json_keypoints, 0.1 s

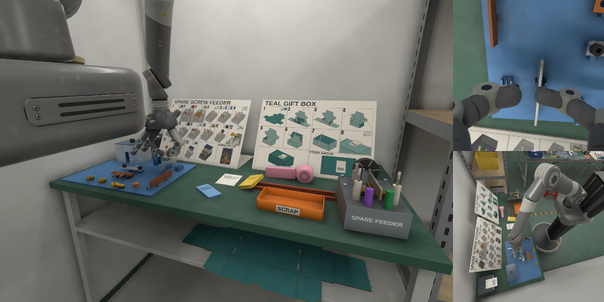R 575 241 876, 0 -2 -100, -7 100 -2, 14, tips 0 -20 158, 30 124 157, 0 17 160, -30 122 159. Base. Camera -99 -325 1130, 87 40 -27, 42 -91 -1
{"arm": {"points": [575.2, 243.2, 996.0, 576.1, 223.8, 876.4, 573.9, 257.5, 875.7], "thumb": [0.0, -19.7, 158.1], "index": [30.3, 124.4, 157.3], "middle": [0.0, 17.4, 159.9], "ring": [-30.3, 122.2, 159.2]}, "base": [0.0, 0.0, 0.000]}

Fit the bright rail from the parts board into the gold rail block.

{"arm": {"points": [602.1, 258.0, 989.9, 602.9, 240.4, 870.0, 600.9, 274.4, 869.8], "thumb": [0.0, -19.6, 158.2], "index": [30.3, 124.5, 157.5], "middle": [0.0, 17.5, 159.9], "ring": [-30.3, 126.1, 155.5]}}
